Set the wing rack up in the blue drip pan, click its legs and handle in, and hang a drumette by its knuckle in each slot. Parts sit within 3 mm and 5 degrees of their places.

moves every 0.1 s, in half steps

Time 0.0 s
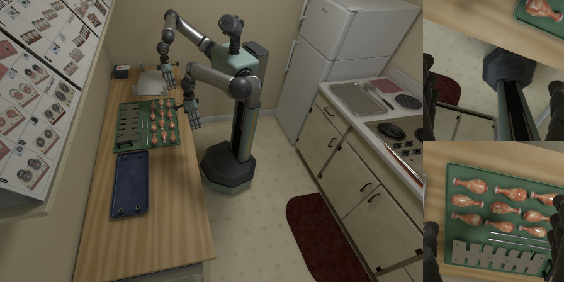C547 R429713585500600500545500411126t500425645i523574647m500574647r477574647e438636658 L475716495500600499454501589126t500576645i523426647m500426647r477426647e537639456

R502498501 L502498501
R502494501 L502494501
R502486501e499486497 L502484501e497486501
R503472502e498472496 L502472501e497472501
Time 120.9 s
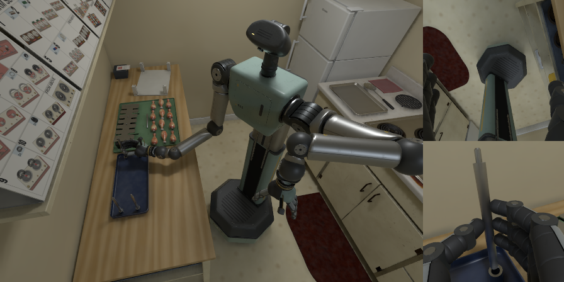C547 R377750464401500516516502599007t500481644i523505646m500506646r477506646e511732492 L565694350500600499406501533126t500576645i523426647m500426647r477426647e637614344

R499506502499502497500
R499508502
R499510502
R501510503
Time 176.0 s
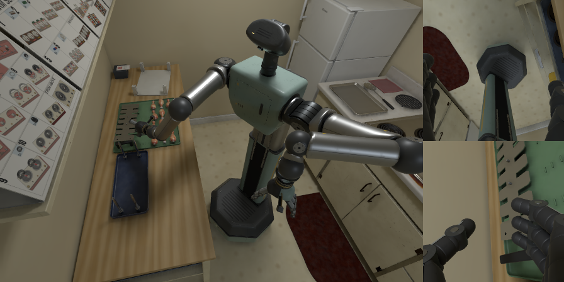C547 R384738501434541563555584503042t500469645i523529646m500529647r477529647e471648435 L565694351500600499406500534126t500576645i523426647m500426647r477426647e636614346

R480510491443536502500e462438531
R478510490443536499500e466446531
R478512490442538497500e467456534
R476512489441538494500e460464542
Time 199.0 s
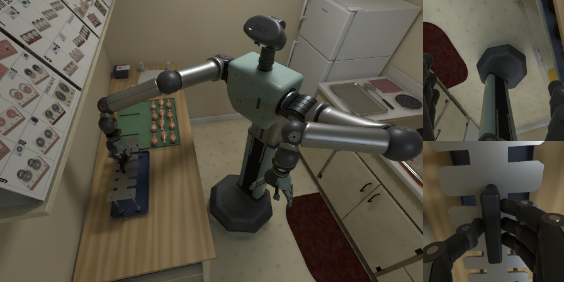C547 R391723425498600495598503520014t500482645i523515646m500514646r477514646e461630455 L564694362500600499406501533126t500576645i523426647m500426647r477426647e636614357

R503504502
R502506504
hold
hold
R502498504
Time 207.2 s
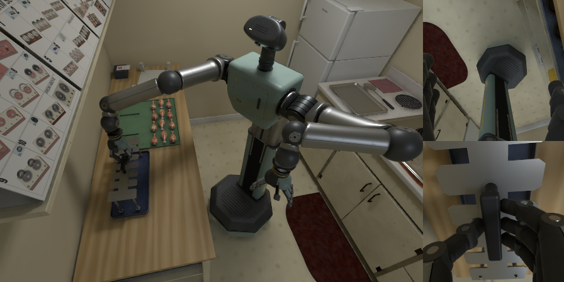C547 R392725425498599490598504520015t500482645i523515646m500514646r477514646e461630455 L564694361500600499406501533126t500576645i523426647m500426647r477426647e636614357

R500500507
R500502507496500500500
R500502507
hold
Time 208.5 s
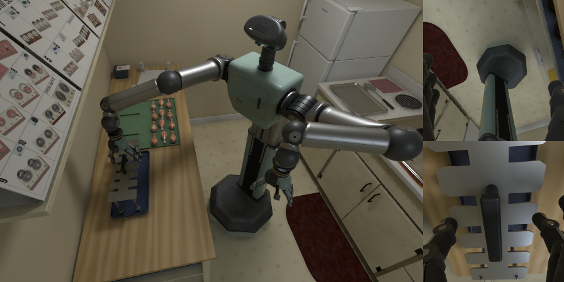C547 R391726426499599488598504520102t500440650i523586641m500559651r477586641e461631455 L564694362500600499406501533126t500576645i523426647m500426647r477426647e636614356

Rt500485496i500513491r500515490
Rt500491497i500511492m500508498r500507495
R502498504t500497498m500500499r500504497
Rt500503499m500494500
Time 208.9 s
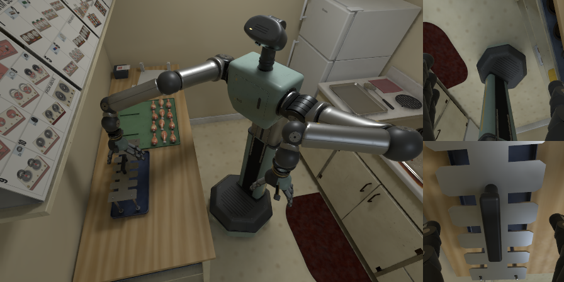C547 R392726426499599488598504520126t500426646i523601630m500573647r477602630e461631455 L564694362500600499406501533126t500576645i523426647m500426647r477426647e636614356

Rt500507499m500490500
Rt500509499m500490500
Rt500510499m500490500
Rt500509500m500490500
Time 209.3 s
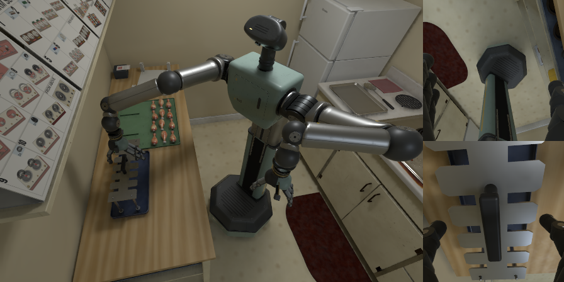C547 R392726426499599488598504520107t500435645i523602629m500560647r477603629e461631455 L564694362500600499406501533126t500576645i523426647m500426647r477426647e636614356

Rt500507500m500489500
Rt500506500m500489500
Rt500507500m500489500
Rt500507500m500489500
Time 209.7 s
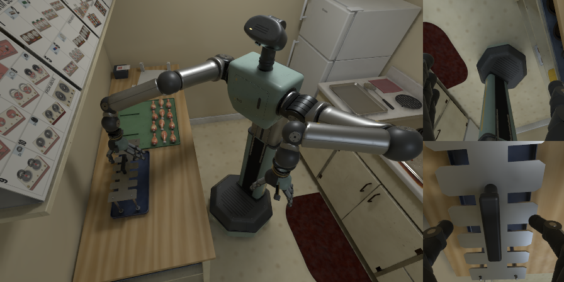C547 R392726426499599488598504520087t500443646i523602629m500548647r477603629e461631455 L564694362500600499406501533126t500576645i523426647m500426647r477426647e636614356

Rt500508500m500488500
Rt500509500m500488500
Rt500509500m500488500
Rt500509500m500488500
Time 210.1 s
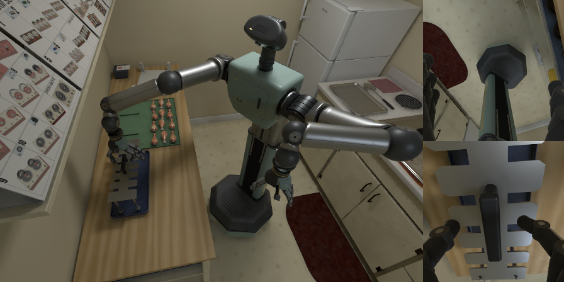C547 R392726426499599488598504520064t500452646i523602629m500534647r477603629e461631455 L564694362500600499406500533126t500576645i523426647m500426647r477426647e636614356

Rt500509500m500495500
Rt500509499m500495499
Rt500509499
Rt500510500m500497500
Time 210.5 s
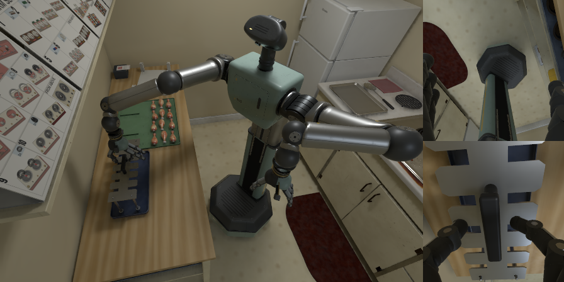C547 R392726426499599488598504520047t500461645i523602629m500527646r477603629e461631455 L564694362500600499406501533126t500576645i523426647m500426647r477426647e636614356

Rt500511500
Rt500503499i500499500m500495499
Rt500509498i500496503m500485496r500497502
Rt500502500i500501500m500501500r500499500
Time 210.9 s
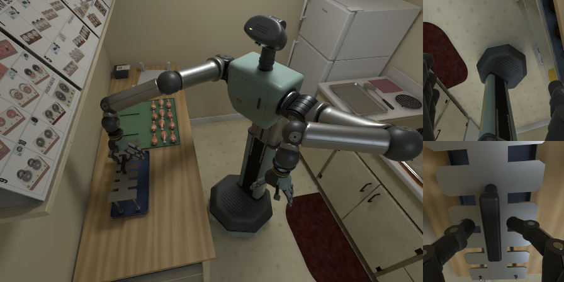C547 R392726426499599488598504520033t500470644i523601630m500520645r477602630e461631455 L564694362500600499406501533126t500576645i523426647m500426647r477426647e636614356

R501496503t500502500m500501500r500501499
R501482503t500501501m500508502
R502468508
R512464535
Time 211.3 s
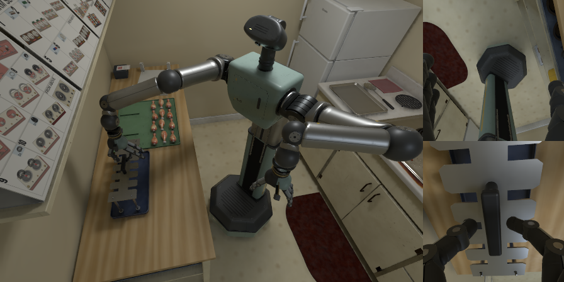C547 R392723426499599488598504520034t500472645i523602629m500524646r477603629e461629455 L564694362500600499406501533126t500576645i523426647m500426647r477426647e636614356

R523470564501500498500t500501500
R532488590504500498500
R535508601
R533516604503500499500
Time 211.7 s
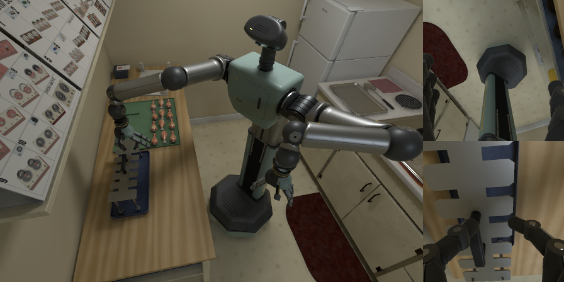C547 R398720443499599489598503520034t500473645i523602629m500525646r477603629e467624451 L565694362500600499406500533126t500576645i523426647m500426647r477426647e636614357

R533518607
R535518608504500498500e500500500
R536516606505498499500e491486511
R535514603e487488515
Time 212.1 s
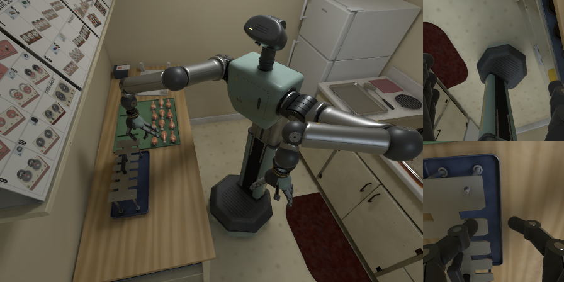C547 R405724466500600491598502521034t500473645i523602629m500525646r477603629e468622451 L564694362500600499406501533126t500576645i523426647m500426647r477426647e636614356

R536516606504500498500e483502513
R534516605e478512515
R534516605504500498500e474514517
R533518607505500499500e473514519
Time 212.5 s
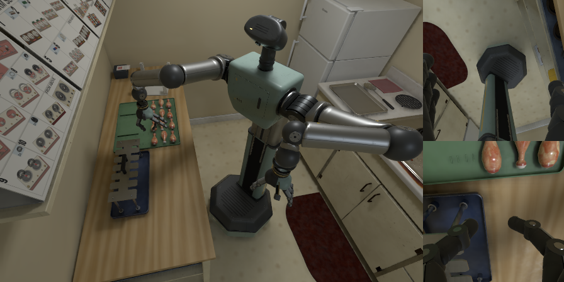C547 R412728489501600494598500521034t500473645i523602629m500525646r477603629e464623455 L564694362500600499406500533126t500576645i523426647m500426647r477426647e636614356

R533516604e467518525
R536516606503500499500e463520532
R534516605504500498500
R534516605
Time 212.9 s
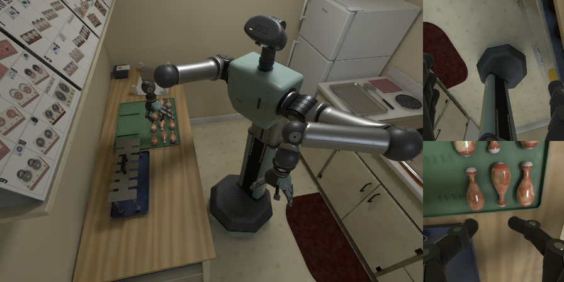C547 R419732511502600496598499521034t500473645i523602629m500525646r477603629e456627462 L564694362500600499406500533126t500576645i523426647m500426647r477426647e636614357

R534516602503500499500
R534518605504500500500
R534518605
R534520602503500499500
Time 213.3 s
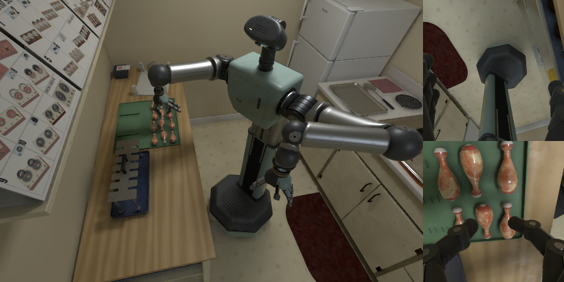C547 R427736533502600499598498521034t500473645i523602629m500525646r477603629e446633473 L564694362500600499406500533126t500576645i523426647m500426647r477426647e636614357

R532528597
R524552571503500499500
R515574546
R508566518
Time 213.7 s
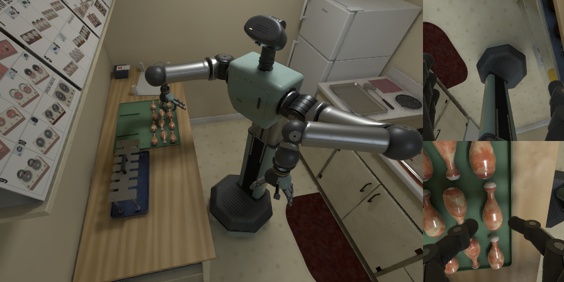C547 R432747550504600500598497521034t500473645i523602629m500525646r477603629e439643486 L564694362500600499406500533126t500576645i523426647m500426647r477426647e636614357

R502546504
R503522499
R503506499
hold
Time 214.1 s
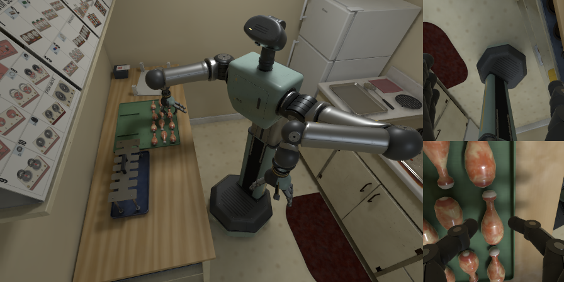C547 R432754550504600500598496521034t500473645i523602629m500525646r477603629e439647487 L564694362500600499406501533126t500576645i523426647m500426647r477426647e636614356

hold
hold
hold
hold
R501500498
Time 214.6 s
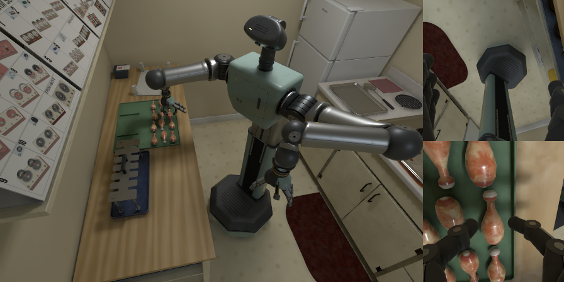C547 R432754550503600500598497521034t500473645i523602629m500525646r477603629e439647487 L564694362500600499406501533126t500576645i523426647m500426647r477426647e636614356

hold
hold
R501498503
hold
R500506500t500503500m500497500
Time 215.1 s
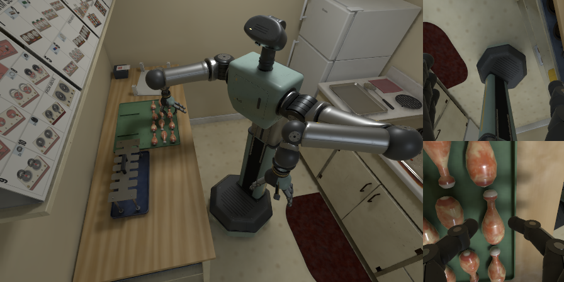C547 R432754550503600500598497521034t500473645i523602629m500525646r477603629e439647487 L564694362500600499406501533126t500576645i523426647m500426647r477426647e636614356

R501518498502500501500t500505500m500495500
R501538498
R501560498t500503499i500500501m500496499r500499501e499536509
R500568500t500510497i500496504m500486495r500496504e499538509
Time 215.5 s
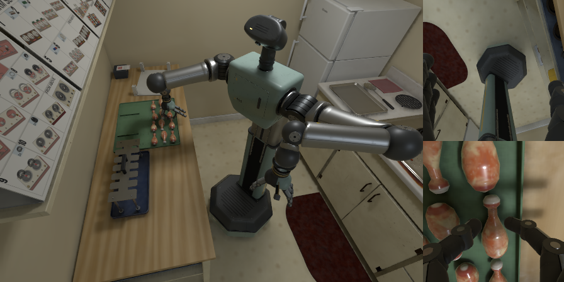C547 R431764549503600501598497521024t500477644i523603629m500519646r477603629e439652488 L564694362500600499406501533126t500576645i523426647m500426647r477426647e636614356

R500558500t500501500i500499500m500499500r500499500
R502540501t500506499i500498501m500492498r500498501
R502522501t500497502i500503497m500507503r500502498
R503510502t500497501i500502498
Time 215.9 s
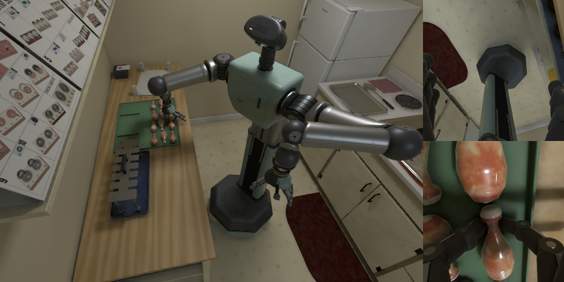C547 R431771548502600501598497521016t500482643i523598633m500515645r477601630e439658489 L564694362500600499406500533126t500576645i523426647m500426647r477426647e636614356

Rt500495502i500502498
Rt500495502i500503498
Ri500503498m500501500
Rt500495503i500504496
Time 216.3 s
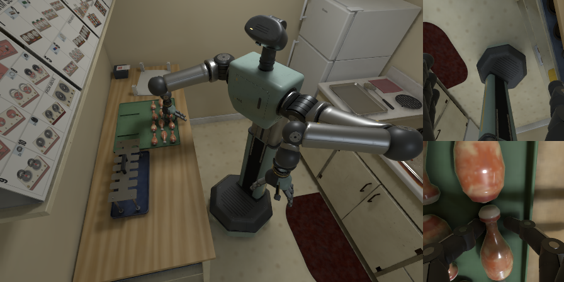C547 R431771549502600501598498521021t500481643i523600632m500519647r477603629e439658489 L564694362500600499406500533126t500576645i523426647m500426647r477426647e636614356

R502506501t500494503i500503497
R502500501i500504496m500501500
R502498501t500494503i500504496
R499498502t500494502
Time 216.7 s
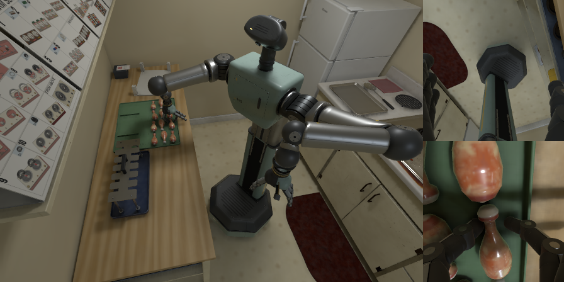C547 R431771549503600501598497521023t500479645i523599632m500520647r477603629e439658489 L564694362500600499406501533126t500576645i523426647m500426647r477426647e636614356

R499498502500500500500t500494502
hold
hold
Rt500504500m500497500
Rt500507499m500495500
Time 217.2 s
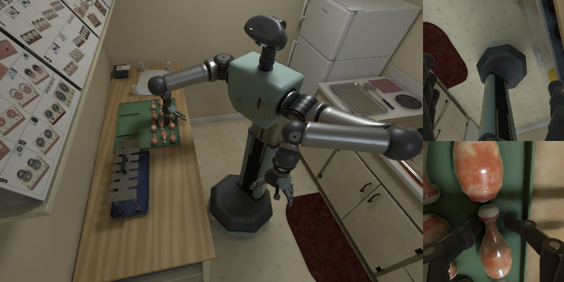C547 R431770549502600501598497521024t500478646i523598633m500520647r477603629e439658489 L564694362500600499406501533126t500576645i523426647m500426647r477426647e636614356

Rt500507499
Rt500507499m500495500
Rt500506499m500495500
Rt500505500m500495500
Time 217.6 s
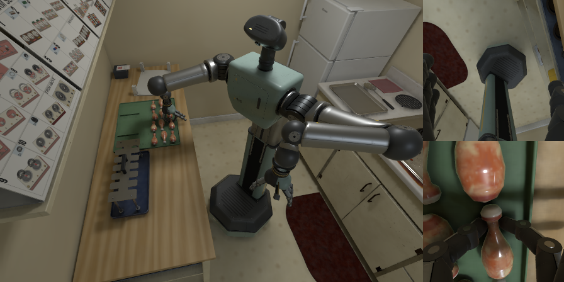C547 R431771549503600501598497521012t500485645i523598633m500514647r477603629e439658489 L564694362500600499406501533126t500576645i523426647m500426647r477426647e636614356

Rt500504499i500503497m500495498r500498502
Ri500501499m500495498r500495504
R502496501t500505498i500499501m500493497r500494505
R501490498i500499501m500494498r500494505
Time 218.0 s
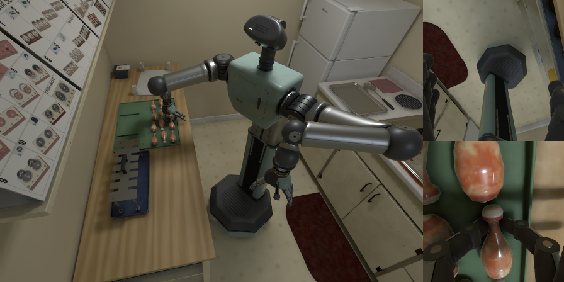C547 R431770549503600501598497521009t500486645i523596635m500513646r477599632e439658489 L564694362500600499406501533126t500576645i523426647m500426647r477426647e636614356

R501484498r500494505
R502480501i500499500r500494505
R501474503
R500470507i500499500r500498501
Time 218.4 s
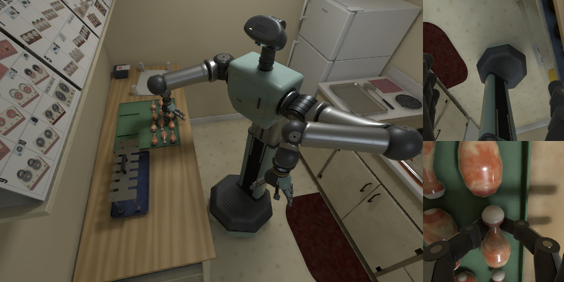C547 R431766549502600501598497521008t500487645i523594636m500513646r477593637e439655488 L564694362500600499406501533126t500576645i523426647m500426647r477426647e636614356

R501470510i500495503r500502499
R499470509
R499470502t500503499r500499500
R504472493r500499500
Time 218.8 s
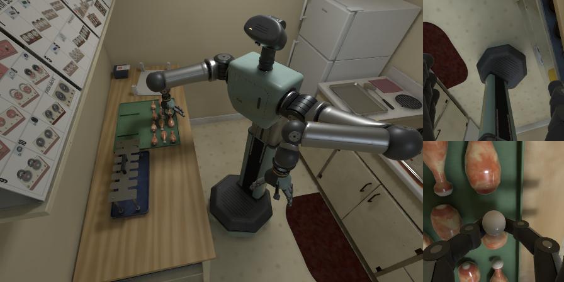C547 R431760550503600501598497521008t500487645i523590638m500512646r477593637e439651488 L564694362500600499406501533126t500576645i523426647m500426647r477426647e636614356

R506476481504500500500
R510482467512500502500i500501500m500495498r500499501
R512486459519500504500
R513490457521500503500
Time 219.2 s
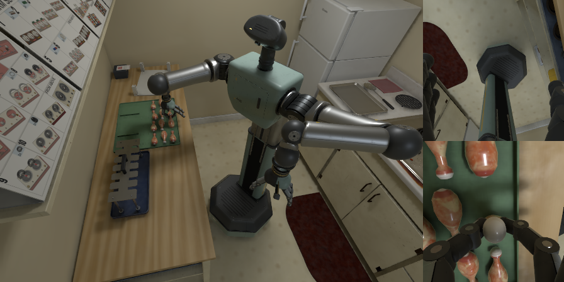C547 R432756544501600509598497521008t500487645i523591638m500512646r477592638e444648475 L564694362500600499406501533126t500576645i523426647m500426647r477426647e636614356

R513494461521500503500
R512498468519500504500
R507500479512500502500
R504500493506500501500
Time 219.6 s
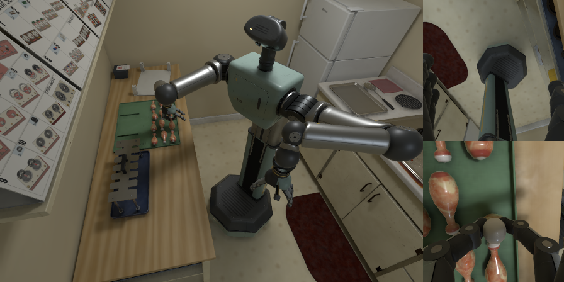C547 R434755536498598522598497520007t500487645i523591638m500512646r477591639e455649460 L564694362500600499406501533126t500576645i523426647m500426647r477426647e636614356

hold
hold
hold
hold
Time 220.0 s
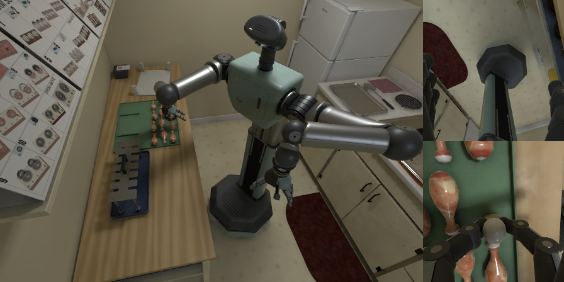C547 R434755536498597523598497520007t500487645i523591638m500512646r477591639e455650459 L564694362500600499406501533126t500576645i523426647m500426647r477426647e636614356

R501500498503500499500t500504499r500500499
R501500494509500501500
R504500489517500503500r500499500
R504500484524500502500r500499501
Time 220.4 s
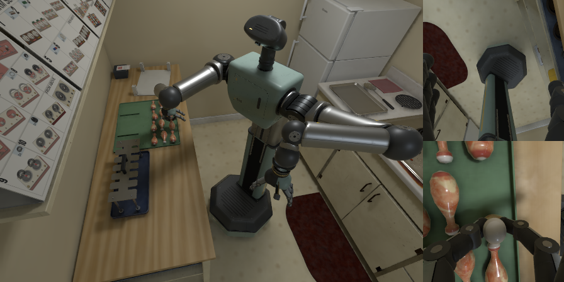C547 R434755534497596529598497520007t500487645i523591638m500512646r477590638e460651454 L564694362500600499406501533126t500576645i523426647m500426647r477426647e636614356

R503500483526500503500
R503502483526500503500e565516452
R503502490520500502500e546510469
R500502496513500501500
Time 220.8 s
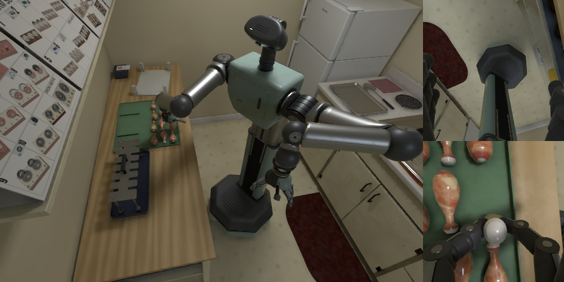C547 R435755531496589545598495519007t500487645i523591638m500512646r477589639e473654444 L564694361500600499406500533126t500576645i523426647m500426647r477426647e636614356

R500502500
hold
hold
hold
Rt500502499m500496499
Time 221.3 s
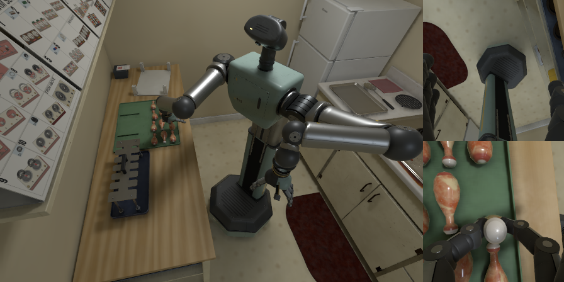C547 R435755530496588548598495518007t500487645i523591638m500512646r477589639e474655443 L564694362500600499406501533126t500576645i523426647m500426647r477426647e636614356

R501502503t500501500m500499500
Rt500499500m500501500
hold
Rt500499500m500501500
